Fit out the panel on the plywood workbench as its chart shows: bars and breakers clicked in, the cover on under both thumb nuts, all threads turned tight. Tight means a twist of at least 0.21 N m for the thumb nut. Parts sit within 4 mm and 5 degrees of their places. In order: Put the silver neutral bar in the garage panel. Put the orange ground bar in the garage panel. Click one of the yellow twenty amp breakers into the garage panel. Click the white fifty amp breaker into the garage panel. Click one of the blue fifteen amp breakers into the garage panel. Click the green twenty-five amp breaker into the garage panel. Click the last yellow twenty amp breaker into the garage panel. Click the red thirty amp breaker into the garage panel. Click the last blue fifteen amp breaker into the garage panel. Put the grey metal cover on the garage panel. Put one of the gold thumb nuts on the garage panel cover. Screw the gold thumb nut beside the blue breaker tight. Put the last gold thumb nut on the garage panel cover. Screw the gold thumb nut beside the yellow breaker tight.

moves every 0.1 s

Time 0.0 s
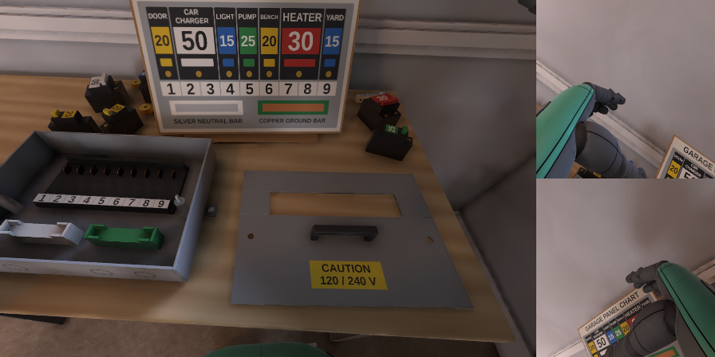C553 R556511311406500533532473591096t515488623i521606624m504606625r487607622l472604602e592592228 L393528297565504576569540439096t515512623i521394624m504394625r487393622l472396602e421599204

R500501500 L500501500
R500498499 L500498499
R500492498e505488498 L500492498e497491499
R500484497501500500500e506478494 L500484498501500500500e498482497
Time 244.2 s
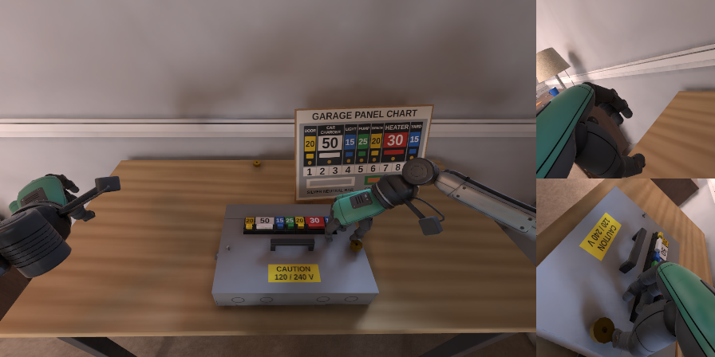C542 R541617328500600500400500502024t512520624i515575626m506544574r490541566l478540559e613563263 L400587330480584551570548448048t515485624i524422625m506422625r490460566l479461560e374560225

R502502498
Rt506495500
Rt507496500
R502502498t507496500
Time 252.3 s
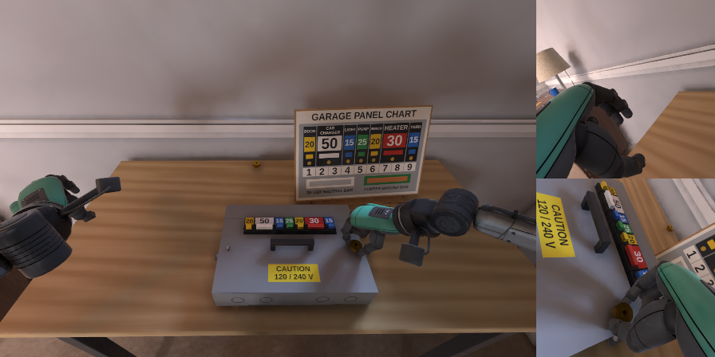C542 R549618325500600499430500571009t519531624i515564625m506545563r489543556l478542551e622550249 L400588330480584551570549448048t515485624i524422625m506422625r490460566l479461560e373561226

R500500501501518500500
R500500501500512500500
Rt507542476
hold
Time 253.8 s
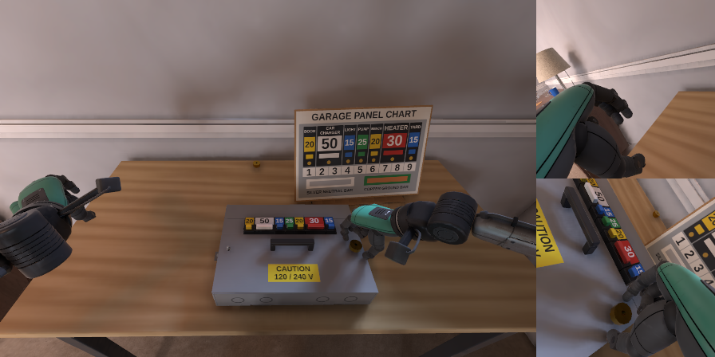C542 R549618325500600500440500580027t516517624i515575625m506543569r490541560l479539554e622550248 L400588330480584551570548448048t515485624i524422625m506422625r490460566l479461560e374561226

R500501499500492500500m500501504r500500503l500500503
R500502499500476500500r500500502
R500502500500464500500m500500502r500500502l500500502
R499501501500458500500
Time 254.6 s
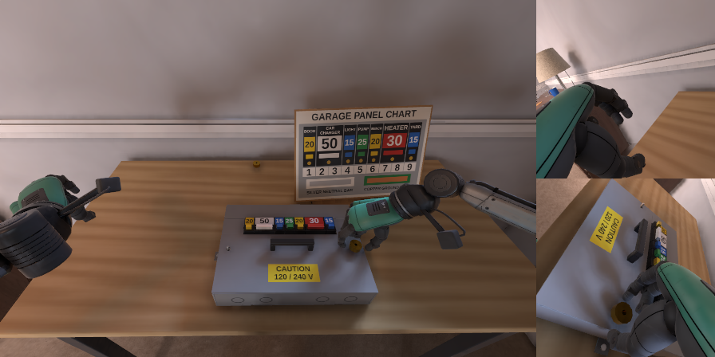C542 R548618325500600500400500508026t515518624i515575625m506544574r490541566l479539560e617559256 L400588330480584551570548448048t515485624i524422625m506422625r490460566l479461560e373561226

R500501500
hold
hold
Rt500501500i500498500
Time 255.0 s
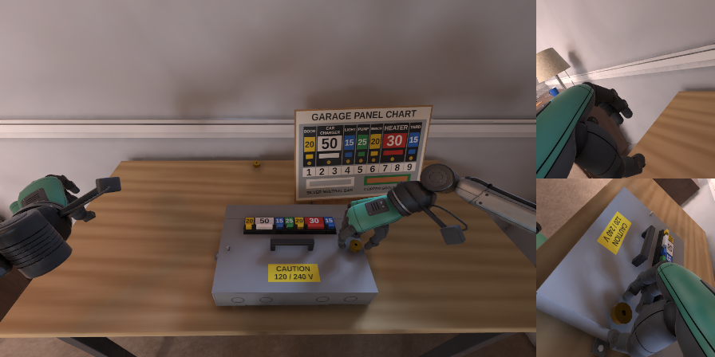C542 R548618325500600500400500502026t515518624i515576625m506544574r490541566l479539560e616560258 L400588330480584551570549448048t515485624i524422625m506422625r490460566l479461560e373561226

Rt500504500i500495500
hold
Rt500504500i500495500
Rt500503500i500495500
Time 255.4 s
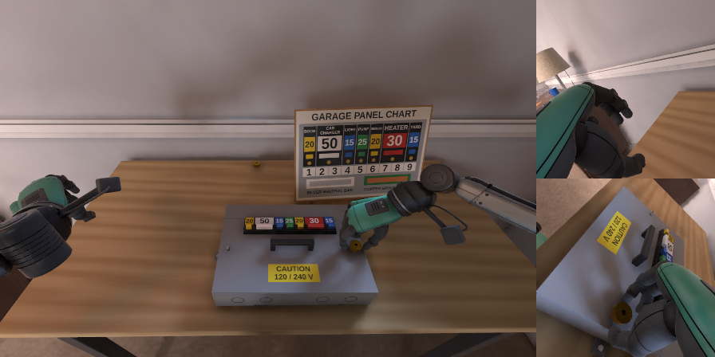C542 R548618325500600500400500502021t516522624i515571625m506544574r490541566l479539560e616560258 L400588330480584551570548448048t515485624i524422625m506422625r490460566l479461560e373561226

Rt500503500i500495500
Rt500503500i500495500
Rt499503500i500495500
Rt500503500i499500500
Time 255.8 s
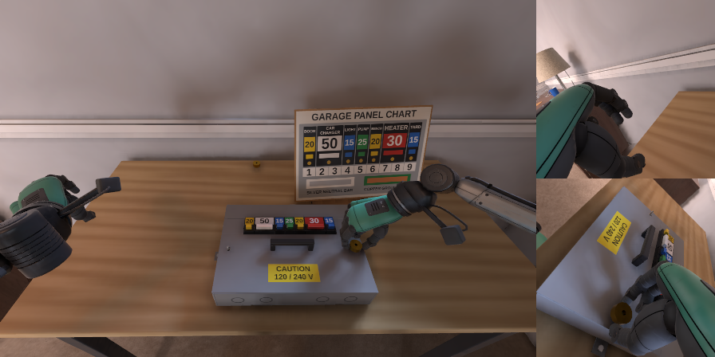C542 R548618325500600500400500502014t515525624i515566626m506544574r490541566l479539560e616560258 L400588330480584551570548448048t515485624i524422625m506422625r490460566l479461560e374561226

Rt500504500
Rt500504500
Rt500505499i501492498
Rt502522492i505474491m500500497r500500498l500501498
Rt504538482i508461480r500500497l501500497
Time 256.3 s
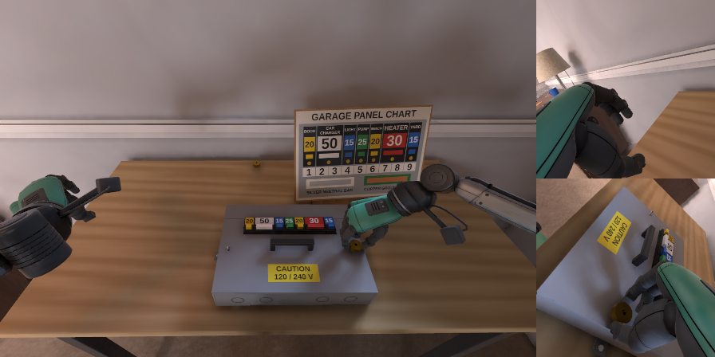C542 R548618325500600500400500502010t515529624i516565625m506544574r490541566l479539559e616560258 L400588330480584551570548448048t515485624i524422625m506422625r490460566l479461560e373561226

Rt506543477i509456474m500500497l501500497
Rt506543477m500500497r500500497l501500497
R500501499500501500500m500500497r500500497
R500501499500508500500m500500497l500500498
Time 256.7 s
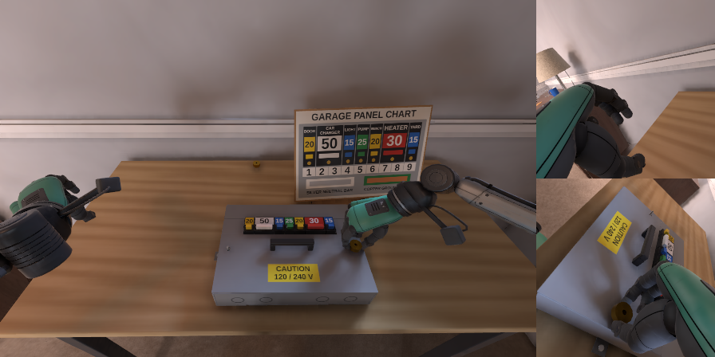C542 R548618325500600500400500502008t515531624i515564625m507544570r490541562l479539556e616560258 L400588330480584551570549448048t515485624i524422625m506422625r490460566l479461560e373561226

R500500500500517500500m500500497r500500497l500500498
R499500500500522500500
R499500500500523500500t508542477m500500497r500501497l500501498
R499500500500523501500
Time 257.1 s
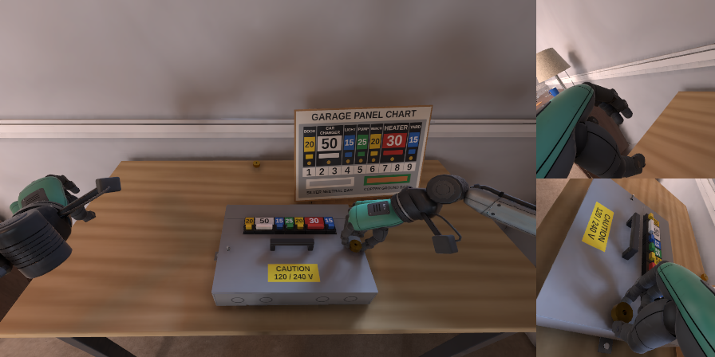C542 R549618325500600500403500525008t514531624i515564625m507544567r490541559l479539553e619556253 L400588330480584551570549448048t515485624i524422625m506422625r490460566l479461560e373561226

R499500500501523501500m500500497r500501498
R499500500501516500500m500501498r500501498l500501499
R499500500
R500500500500501500500
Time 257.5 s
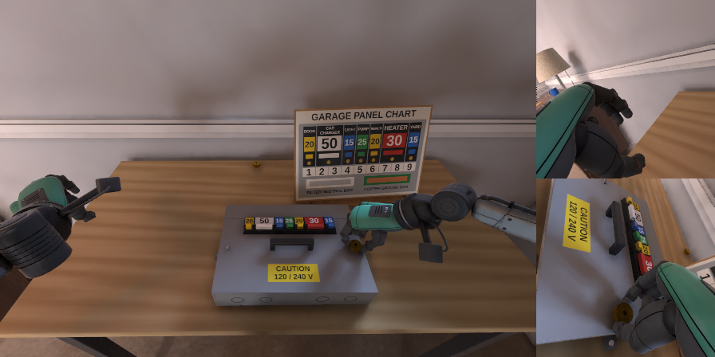C542 R548618325500600500413500549009t512531623i515564625m507545563r490542557l478541551e621552250 L400588330480584551570549448048t515485624i524422625m506422625r490460566l479461560e373561226

hold
hold
R500500501500510500500t511542477r500501499l500501500
R500500501500520500500
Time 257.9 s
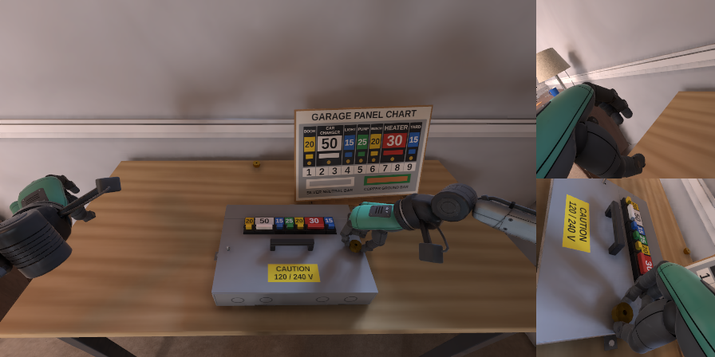C542 R549618324500600500415500552009t512531623i515564625m507545563r490542556l478541551e621552250 L400588330480584551570549448048t515485624i524422625m506422625r490460566l479461560e373561226

R500500500500525500500
R500500501500525500500
R500500501500524500500t516542476
R501500501500521500500
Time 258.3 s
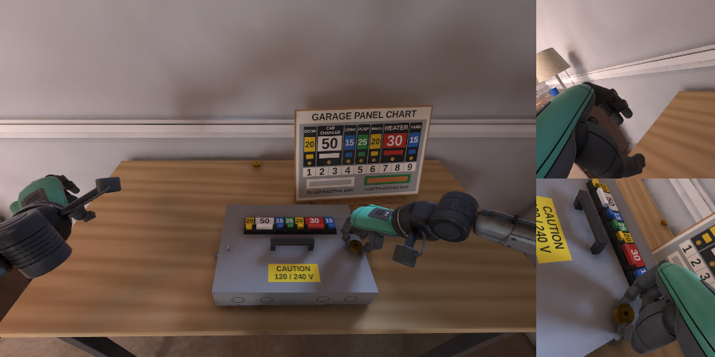C542 R548618324500600500433500574008t506531623i517564625m507545563r490543556l478542551e622550248 L400588330480584551570548448048t515485624i524422625m506422625r490460566l479461560e374561226

R501500502500514500500t520542476
hold
Rt524542476i508458475
hold
Rt525543475i508459476
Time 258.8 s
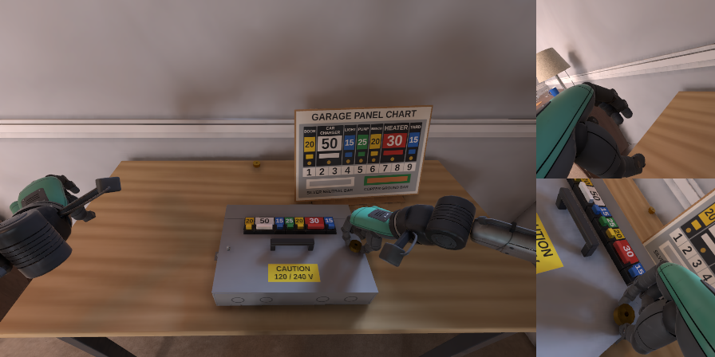C542 R548618324499600500445500584007t504532622i517563625m507545563r490543556l478542551e622551248 L400588330480584551570548448048t515485624i524422625m506422625r490460566l479461560e374561226

Rt515524492i502477491
Rt499500500i500499500
R503500501t500499500i500501500
R503500501t501499500i500502500
Rt501499500i500502500
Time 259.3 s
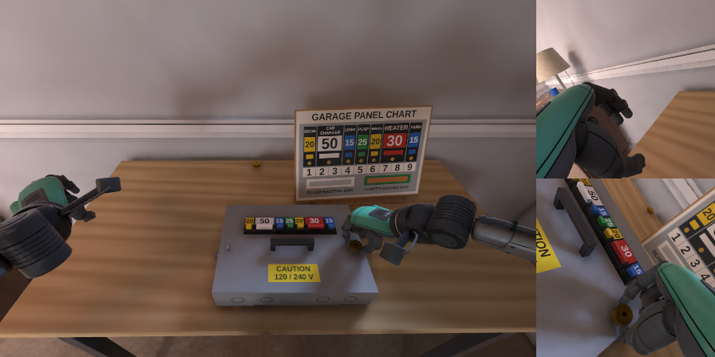C542 R549617325499600500446500584011t503529623i518566625m507545563r490543556l478542551e622550248 L400588330480584551570548448048t515485624i524422625m506422625r490460566l479461560e374561226

Rt501498500i500501500
Rt504490501i499509500m500499504r500499504l501498502
Rt507485501i498517499m500498507l500499503
Rt508486501i498516500m500498507r500498507l501498505
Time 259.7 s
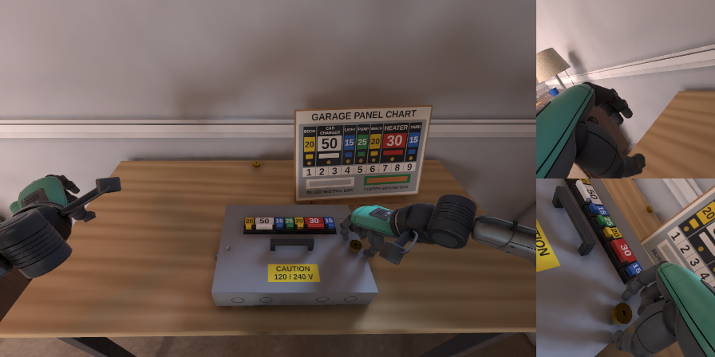C542 R549618325500600500446500584028t509518624i516579625m507543568r490542559l478541554e622550248 L400588330480584551570548448048t515485624i524422625m506422625r490460566l479461560e373561226

Rt506492501i498507500m500500506l500500504
Rt504497500i499499500m499501504r500501503l500500502
Rr500500502l500500502
R500499500m500500502r500500502
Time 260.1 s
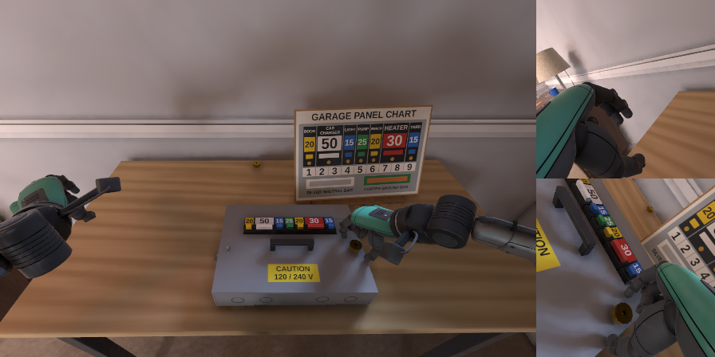C542 R549618325500600500446500584034t514513624i515581625m506544573r490541564l478540557e622550248 L400588330480584551570548448048t515485624i524422625m506422625r490460566l479461560e373561226

R500495500
R500486501501502500500r500499501l501500501
R499477502503505501500r500499501
R498474505506510501500
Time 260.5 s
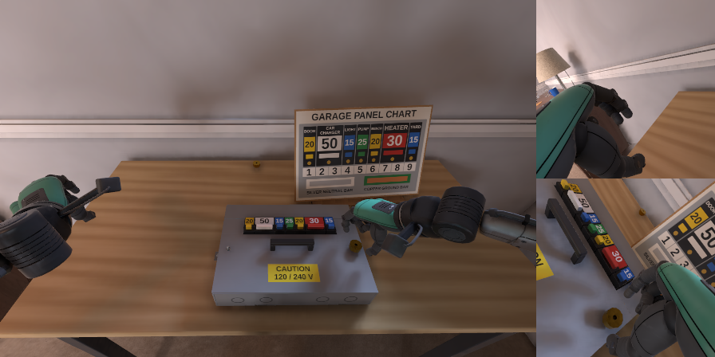C542 R549612325499600502449498586034t514513624i515581625m506543574r490540566l479540559e623548247 L400588330480584551570548448048t515485624i524422625m506422625r490460566l479461560e373561226

R497476508509516502500l500499501
R496480511510520503500
R496483511510520503500
R497488509509516503500e497505506
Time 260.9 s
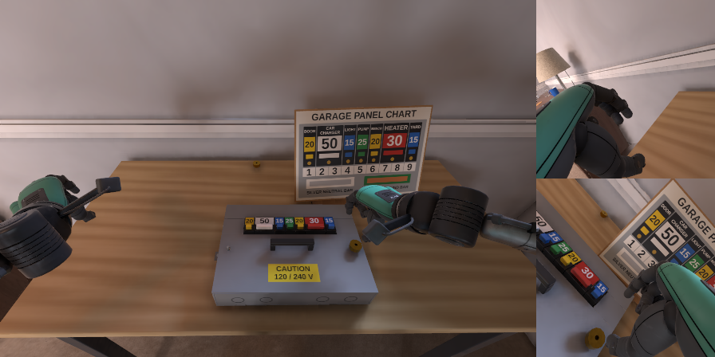C542 R547602330498599516474484595034t514513624i515581625m506543574r490540566l479539559e623548248 L400588330480584551570548448048t515485624i524422625m506422625r490460566l479461560e373561226

R497492506507511502500
R499496503504507501500
hold
R500500500
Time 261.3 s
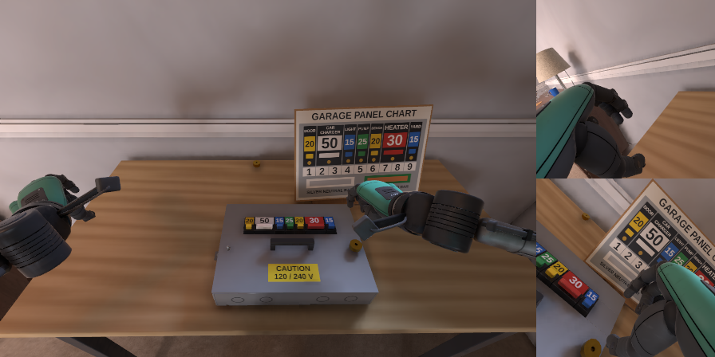C542 R547600331498598521482479596034t514513624i515581625m506543574r490540566l479539559e622550249 L400587330480584551570548448048t515485624i524422625m506422625r490460566l479461560e373561226

R500501500
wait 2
B501500507
B503500521
B506500539
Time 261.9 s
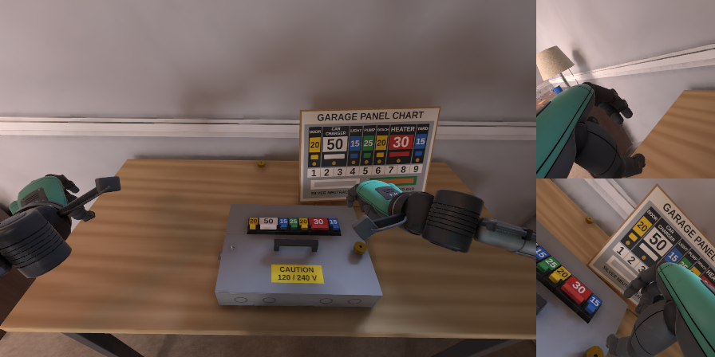C542 R546600332498598521482479596034t514513624i515581625m506543574r490540566l479539559e622550247 L400587330480584551570549448048t515485624i524422625m506422625r490460566l479461560e373561227

B508499553
B509499565
B509498573
B510499577
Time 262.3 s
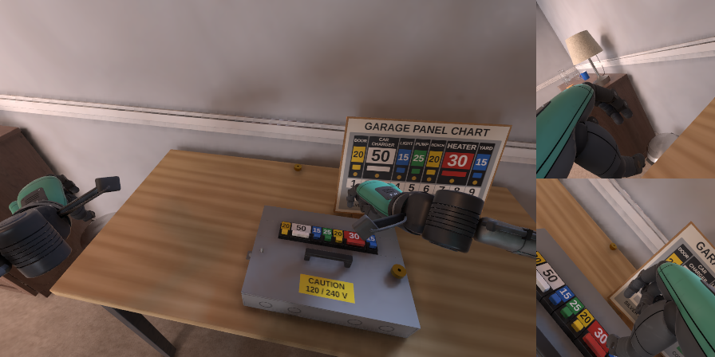C542 R547600331498598521482479596034t514513624i515581625m506543574r490540566l479539559e623550245 L400588330480584551570548448048t515485624i524422625m506422625r490460566l479461560e373561228

B510498577
B510499574
B509498567
B508499556
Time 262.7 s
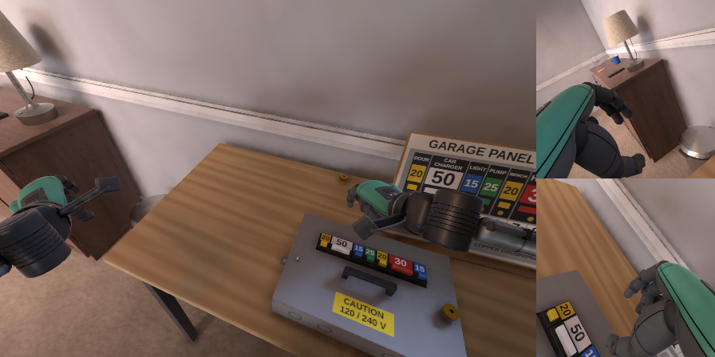C542 R547600331498598521482479596034t514513624i515581625m506543574r490540566l479539559e623550246 L400588330480584551570548448048t515485624i524422625m506422625r490460566l479461560e374560227

B506499542
B504500526
B501500511
hold
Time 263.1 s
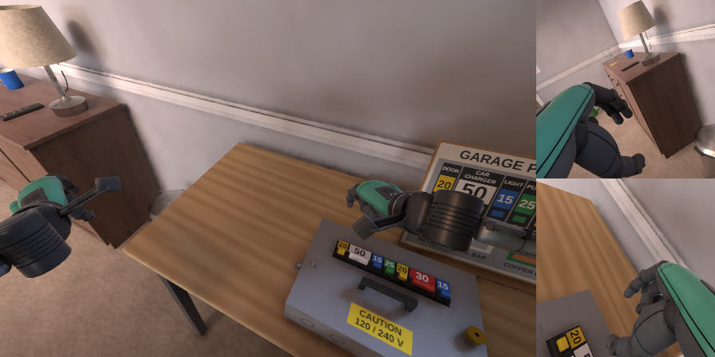C542 R547600331498598521482479596034t514513624i515581625m506543574r490540566l479539559e622550249 L401588330480584551570548448048t515485624i524422625m506422625r490460566l479461560e374560225

hold
hold
hold
hold
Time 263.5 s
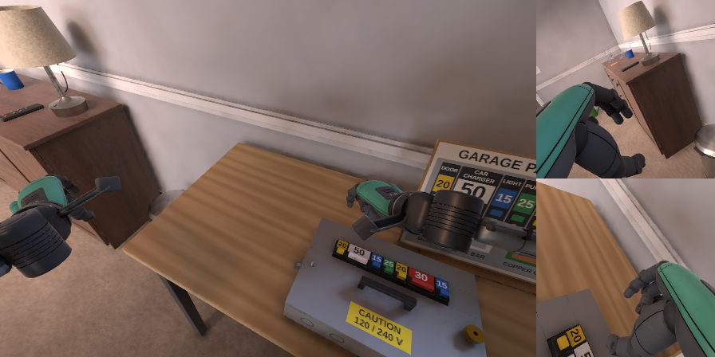C542 R547600331498598521482479596034t514513624i515581625m506543574r490540566l479539559e622550249 L400588330480584551570548448048t515485624i524422625m506422625r490460566l479461560e373561226

hold
hold
R502503504501503501500
R506505510502507502500
R511509521504513505500
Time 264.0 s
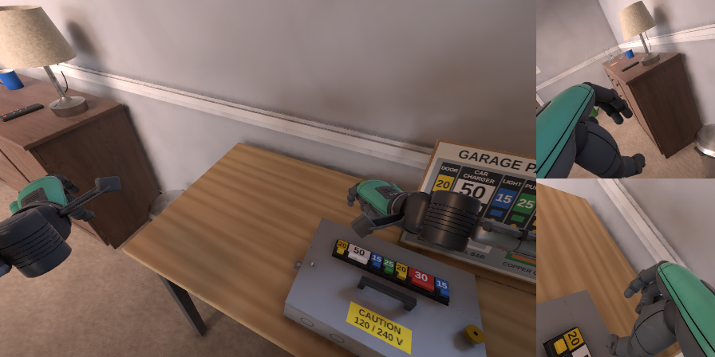C542 R547601333498597522486477596034t514513624i515581625m506543574r490540566l479539559e622551249 L400587330480584551570549448048t515485624i524422625m506422625r490460566l479461560e373561226

R516512531506519508500
R522516542507526510500
R526518549507531512500
R528519553505533513500
